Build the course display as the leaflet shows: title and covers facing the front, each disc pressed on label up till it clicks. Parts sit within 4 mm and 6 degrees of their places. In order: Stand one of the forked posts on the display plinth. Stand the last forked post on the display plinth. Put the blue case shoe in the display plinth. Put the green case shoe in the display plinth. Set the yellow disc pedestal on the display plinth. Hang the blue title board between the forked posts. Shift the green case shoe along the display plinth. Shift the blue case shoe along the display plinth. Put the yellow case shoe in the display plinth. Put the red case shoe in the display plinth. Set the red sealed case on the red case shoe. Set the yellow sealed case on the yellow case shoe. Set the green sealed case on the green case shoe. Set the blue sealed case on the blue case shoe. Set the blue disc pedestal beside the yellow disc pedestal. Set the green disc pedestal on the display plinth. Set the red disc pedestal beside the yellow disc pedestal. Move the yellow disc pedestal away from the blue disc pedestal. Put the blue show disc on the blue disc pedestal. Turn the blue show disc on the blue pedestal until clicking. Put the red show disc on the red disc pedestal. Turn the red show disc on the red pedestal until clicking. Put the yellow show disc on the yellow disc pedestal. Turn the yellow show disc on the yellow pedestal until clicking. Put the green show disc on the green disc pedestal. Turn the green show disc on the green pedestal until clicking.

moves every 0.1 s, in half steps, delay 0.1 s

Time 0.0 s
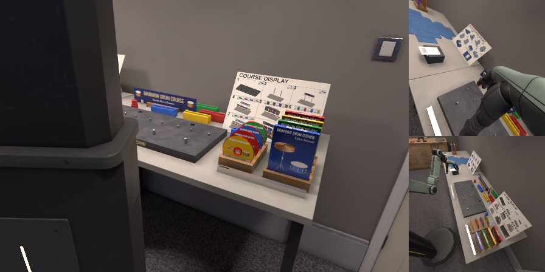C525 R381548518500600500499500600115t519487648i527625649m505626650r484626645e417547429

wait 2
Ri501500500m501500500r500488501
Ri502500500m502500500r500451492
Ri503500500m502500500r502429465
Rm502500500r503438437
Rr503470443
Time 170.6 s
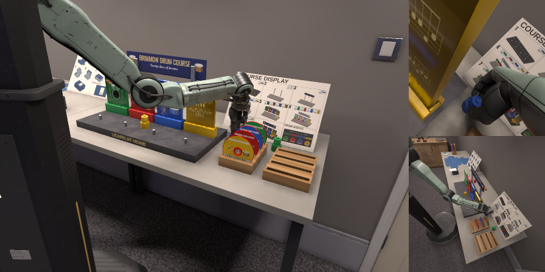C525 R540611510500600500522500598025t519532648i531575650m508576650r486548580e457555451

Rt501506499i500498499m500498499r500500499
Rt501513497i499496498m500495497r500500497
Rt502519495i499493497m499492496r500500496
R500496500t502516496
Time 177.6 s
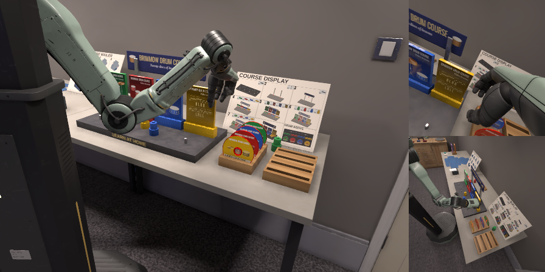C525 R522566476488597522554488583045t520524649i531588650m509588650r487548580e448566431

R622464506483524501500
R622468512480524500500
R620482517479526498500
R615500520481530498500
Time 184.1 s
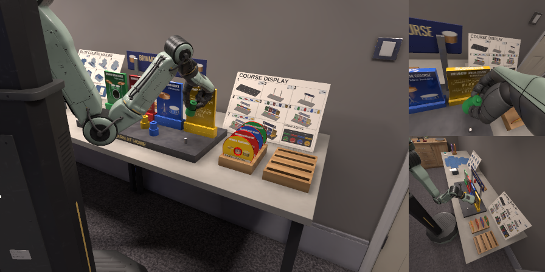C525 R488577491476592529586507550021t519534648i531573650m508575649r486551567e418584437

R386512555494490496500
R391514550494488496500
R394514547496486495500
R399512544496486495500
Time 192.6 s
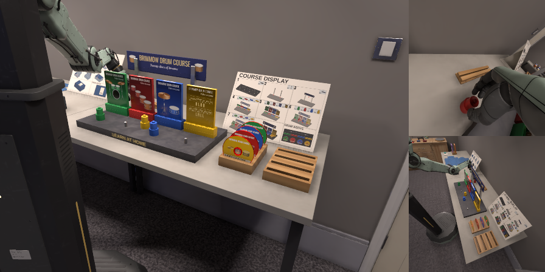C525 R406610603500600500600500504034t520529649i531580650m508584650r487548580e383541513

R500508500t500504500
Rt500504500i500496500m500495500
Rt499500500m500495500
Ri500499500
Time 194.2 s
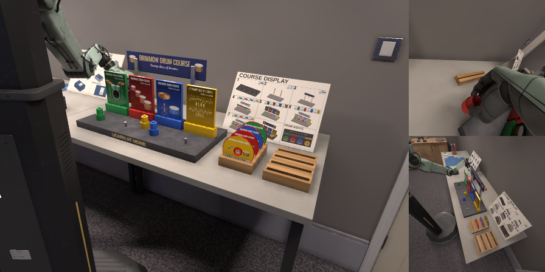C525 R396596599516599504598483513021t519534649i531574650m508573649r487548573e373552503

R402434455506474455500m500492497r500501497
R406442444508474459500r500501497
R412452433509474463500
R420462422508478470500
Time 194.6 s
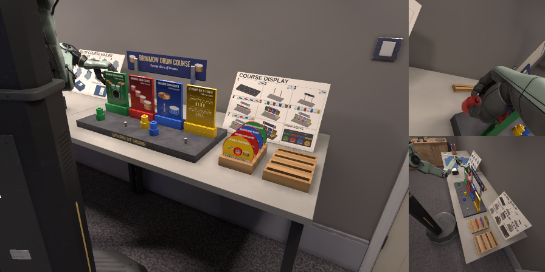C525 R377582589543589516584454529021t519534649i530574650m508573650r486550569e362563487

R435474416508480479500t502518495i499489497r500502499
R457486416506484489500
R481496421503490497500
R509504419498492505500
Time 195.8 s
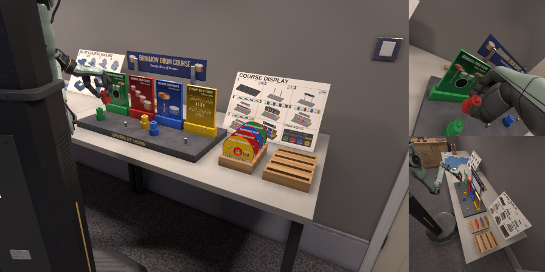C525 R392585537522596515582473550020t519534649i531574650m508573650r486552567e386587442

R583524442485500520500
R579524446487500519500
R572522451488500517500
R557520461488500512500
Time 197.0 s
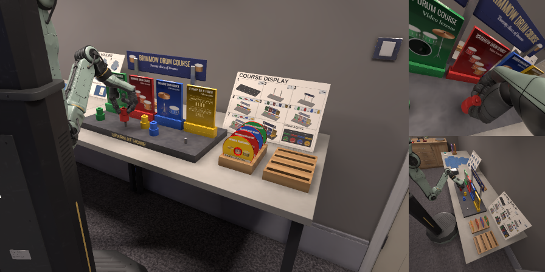C525 R417596518500600500585500553021t519533649i531574650m508573650r486552567e392588428

hold
R503502503501500497500
R504504505502500495500
R501510502
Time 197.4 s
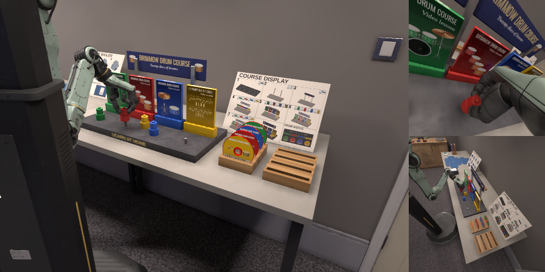C525 R418596518502600500585498553021t519533649i531574650m508573650r486552567e392588428

R500516500
R500520500
R500522500
R500524500
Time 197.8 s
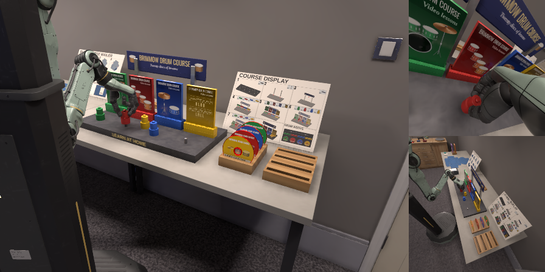C525 R418600518502600500585498553021t519533649i531574650m508573650r486552567e392588425

R500524500
hold
R500504500
hold
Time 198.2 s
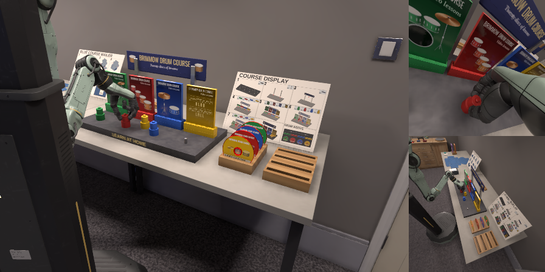C525 R418603518502600500585498553021t519534649i531574650m508573650r486552567e392588423

hold
R500500500t501510498i499494498m500496498
R500498500t500503499i500498499m500499499
Rt500499500i500501500m500501500
R500496500
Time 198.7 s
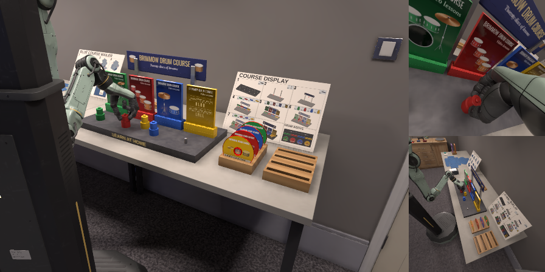C525 R418603518502600500585498553022t519533649i531575650m508574650r486552567e392588423

Ri500501500m500501500
R500496500t500499500i500501500m500501500
R500488500t500497500i500503500m500503500
R500480500t500493500i499508500m500509500r500499503
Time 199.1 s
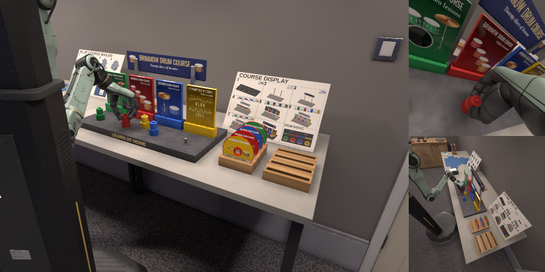C525 R418602518502600500585498553026t519531649i531576650m508575650r486552567e392588424

R500474500t500492500i499510500m500511500r500499506
R502470499i500509500m500510500r500499506
R511460499m500506500r500499507
R523456498t501500500r500499506
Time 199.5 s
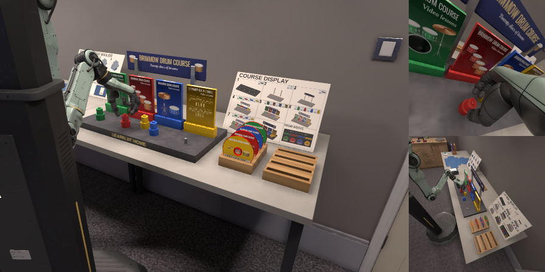C525 R418596518502600501585498553044t519524649i531587650m508587650r487551573e392588428

R544462495499500503500i500501500r500498505
R564472495
R573492495
R567510498500500500500r500500501
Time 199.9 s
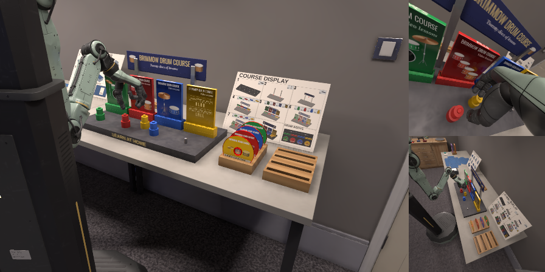C525 R429589517501600501585499553045t520524649i531588650m508588650r487548579e393588433

R552522498498500501500
R533524500
R515522500
R504516498
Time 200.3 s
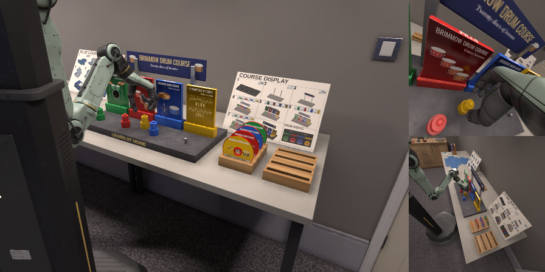C525 R439593517499600499585501553045t520524649i531588650m508588650r487549580e393588432

R500508500
hold
hold
hold
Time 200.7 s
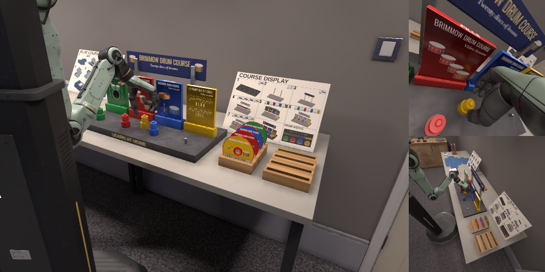C525 R439595517500600500585500553045t520524649i531588650m508588650r487549580e393588431

hold
R500512500t500504500i500496500m500497500
R500524500t500506500i500494500m500495500
R499530498503502501500i500494500
R499530498t500505500i500494500m500495500
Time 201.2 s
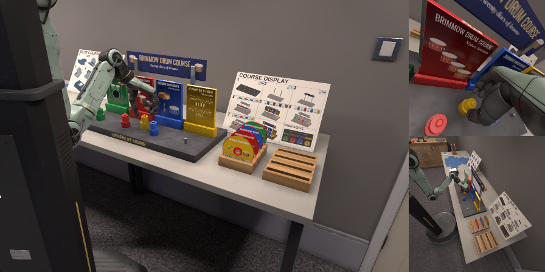C525 R439598517500600500585500553037t520528649i531584650m508585650r487549580e392588428

R500526500500500500500t500504500i500494500m500495500
R500520500t500504500i500494500m500495500
Rt499505500i500494500m500495500
R500502500t499505500i500494500m500495500
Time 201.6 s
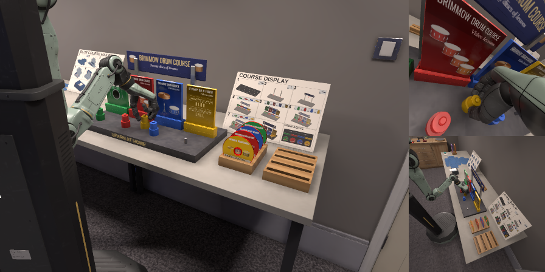C525 R439603517500600500585500553026t520533649i531577650m508579650r487549580e391588426

Rt499500500i500498500m500495500
Rt500502499i499497499m500499500
Rt501509497i499495498m500498498r500500499
Rt502517496i499493498m500496498r500500496
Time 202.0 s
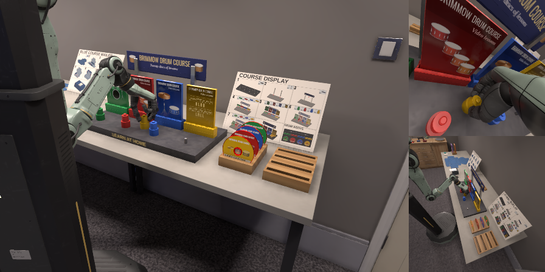C525 R439603517500600500585500553023t519533649i531575650m508576650r487549580e391588426

Rt502518495i499491497m499494497
Rm499493498r500500496
R500498500i498490497m499492497r500500497
R500482500t502516495r500500497
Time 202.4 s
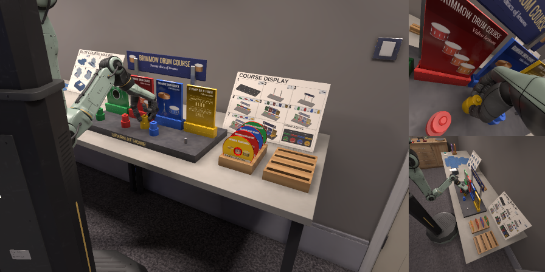C525 R439603517500600500585500553020t519536648i531574650m508576650r487549575e391588426

R502460499t502517495r500500497
R510440493i498490497r500501497
R522430485r500501497
R540434473t502518495i498489497r500501497
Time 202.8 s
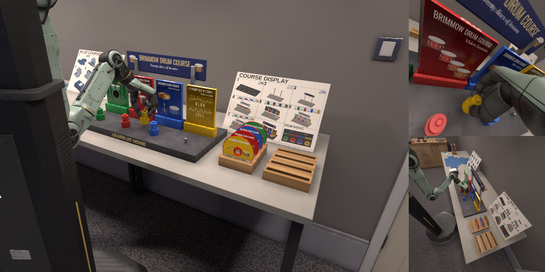C525 R441593516500600501585500553020t519536648i531575650m508576649r487549572e394588432

R557446461
R571460449r500501498
R580474443
R582498438
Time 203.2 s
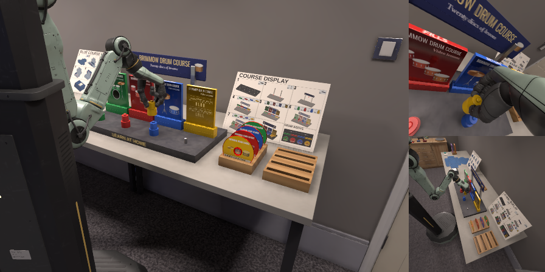C525 R454583506499600501585500553020t519536648i531574650m508576649r487550569e398587437

R580518439r500501499
R580528439
R582530438
R578532440
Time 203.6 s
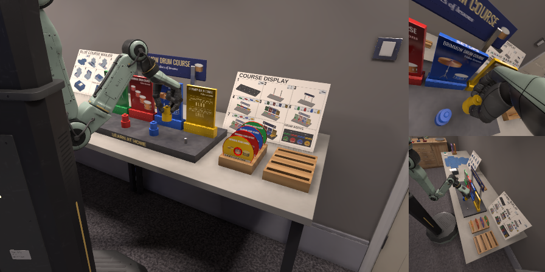C525 R472586493499600501585501553020t519536648i531574650m508576649r486551568e400587433

R572530445
R557528456
R539524471
R521520484
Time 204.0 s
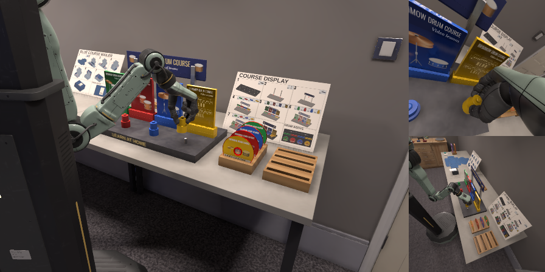C525 R486593482499600501585501553020t519536648i531574650m508576649r486552568e401587432

R508514494
R500510500
R498504501499500498500
hold
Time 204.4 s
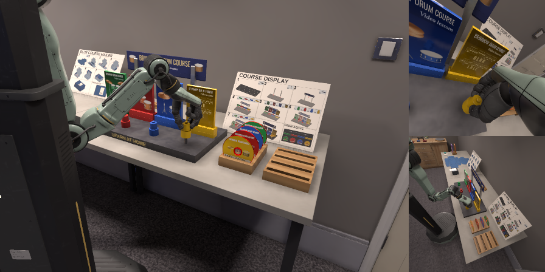C525 R488596480500600500585500553020t519536648i531574650m508576649r486552568e400587431

hold
hold
R499500503504500498500
R500504504505500497500
R501510502
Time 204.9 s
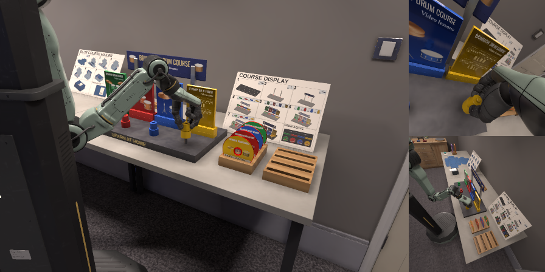C525 R488596481501600502585499553020t519536648i531574650m508576649r486552568e399587431

R500518500502500499500
R500522500
R500524500
R500524500
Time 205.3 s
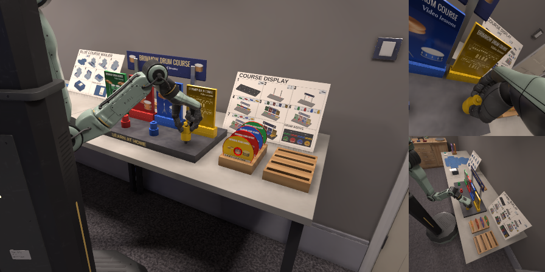C525 R488600481501600503585497553020t519536648i531574650m508576649r486552568e396588429

R500524500
R500514500t501517495
hold
hold
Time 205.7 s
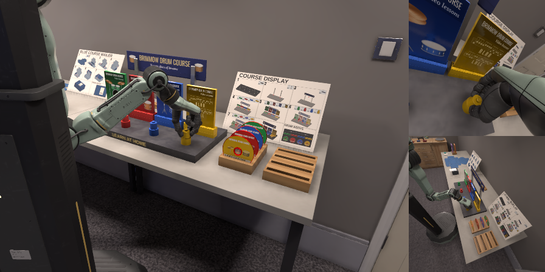C525 R488603481501600503585497553020t519536648i531574650m508576649r486552568e395588429

Rt501513497i499492497m500494498
Rt500504499i500497499m500498499
R500500500t500499500i500501500m500501500
R500498500
Ri499501500m500501500
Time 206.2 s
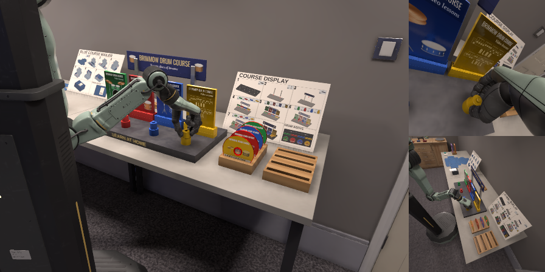C525 R488603481501600503585497553023t518534648i531575650m508577650r486552568e395588429

R500496500t500499500i500501500m500501500
R500488500t500497500i500503500m500503500
R500480500t501493500i500509500m500507500r500499503
R500476500t501491500i500511499m500510500r500497507
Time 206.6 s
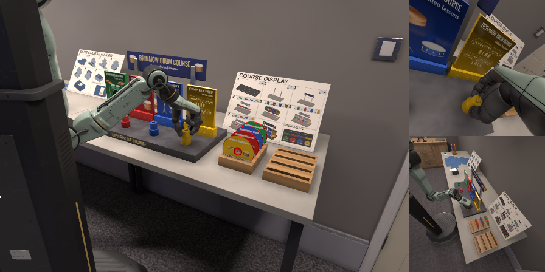C525 R488602481501600503585497553027t518532648i531578650m508579650r486552568e396588429

R500474500500498500500t501494500m500507500r500497508
R504468498494494496500i500504500r500498508
R506464495487490491500r500500505
R514468491481482482500r500500504
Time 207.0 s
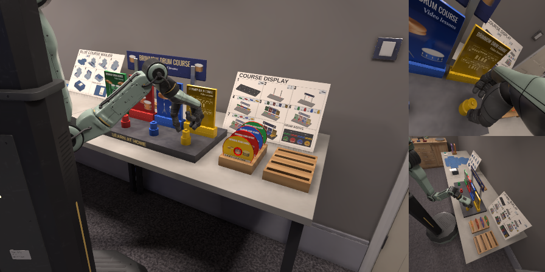C525 R488595480504600500583497555043t519525648i531588650m508587650r487548577e400587431

R521476488476476476500
R525484486474474477500
R523488487476478480500
R521490488484486485500
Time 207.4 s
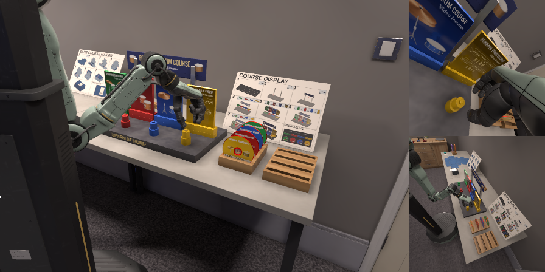C525 R494590477521596484572496570044t519525648i531588650m508587650r487548580e402587432

R516490491492492493500
R508494494497496497500
hold
hold
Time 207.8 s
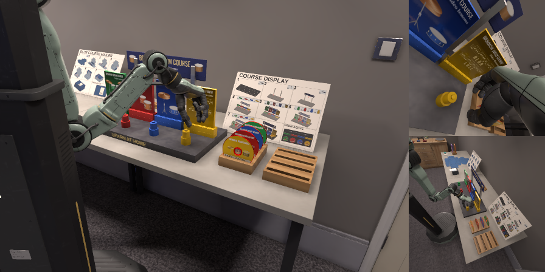C525 R497589475527594480567496574044t519525648i531588650m508587650r487548580e403587433

R500500500
hold
B493500500
B480500500
B467500501
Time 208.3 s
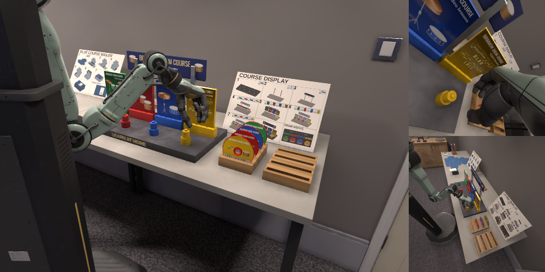C525 R497589472527594479568497574044t519525648i531588650m508587650r487548580e403587429

B457500501
B451500501
B449500501
B451500501
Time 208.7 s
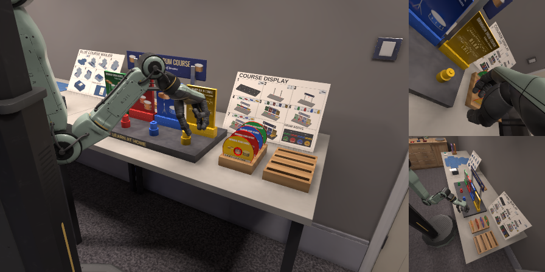C525 R497589451527594480567496574044t519525648i531588650m508587650r487548580e403587408

B456500500
B465500500
B478500500
hold
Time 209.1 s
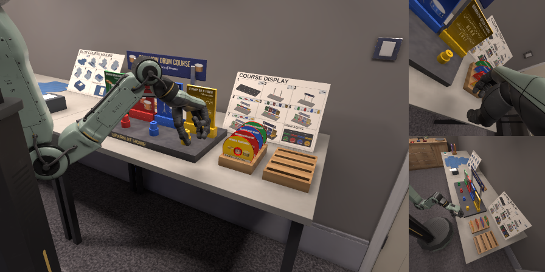C525 R498588435527594481567496574044t519525648i531588650m508587650r487548580e403587393

hold
hold
hold
hold
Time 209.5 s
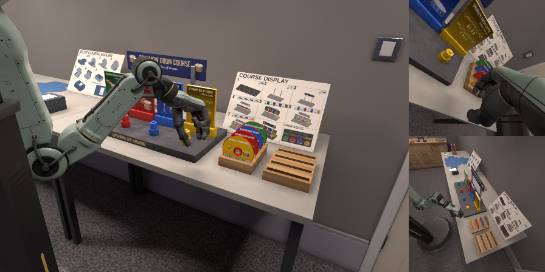C525 R497589436527594480567496574044t519525648i531588650m508587650r487548580e404587393

hold
hold
R502500504
R512494512499498498500
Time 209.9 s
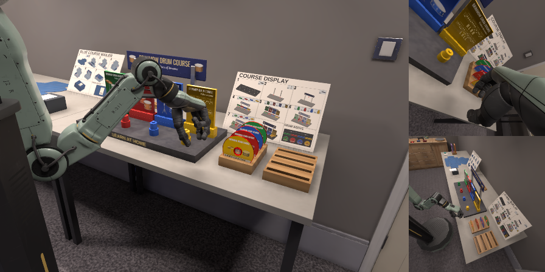C525 R498589436527594480567496574044t519525648i531588650m508587650r487548580e404587393

R526490523497498497500
R544488539494496496500
R562486553492492493500
R576484564489488490500
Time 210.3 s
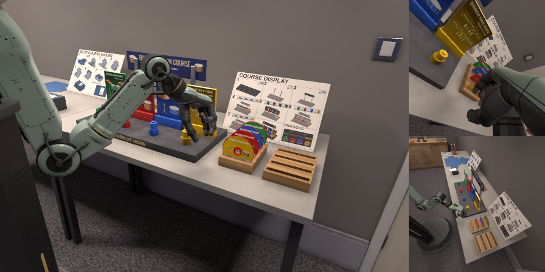C525 R507586444531592477565497576044t519525648i531588650m508587650r487548580e414585399

R583482570485486487500
R583484574487484486500
R574492578487484486500
R560506587486484484500
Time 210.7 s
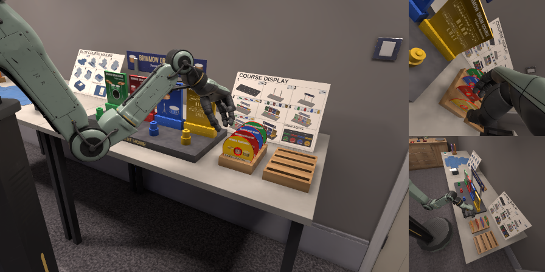C525 R525583459541586471556501583044t519525648i531588650m508587650r487548580e428579410

R545516594486486484500
R532522589489488485500
R524522575491490486500
R518522553493492490500
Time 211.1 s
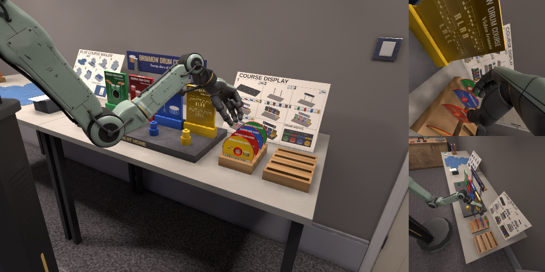C525 R534587478552579466549505587044t519525648i531588650m508587650r487548580e433574420

R513518534497494493500
R510516513
R506510499
R503506497
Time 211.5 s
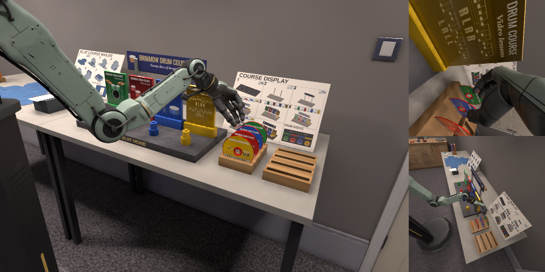C525 R537590482555576466547505588044t519525648i531588650m508587650r487548580e433573422

hold
hold
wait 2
R501502497t500503500i500495500m501497500
R503502497t500505500i500494500m501495500
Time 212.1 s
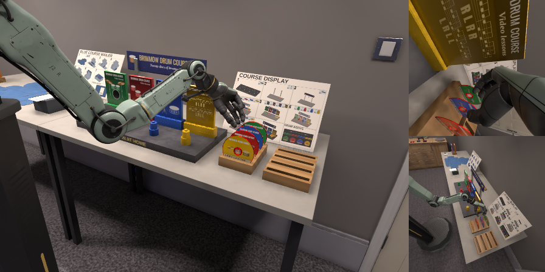C525 R537591482555576467547505588043t519525648i531587650m508587650r487548580e433573421

R503502497i500494499
R501502497500498500500t500504500i500494499m500495500
R501504497t500503500i500494500m500495500
R503504497t500503500i500496500m500495500
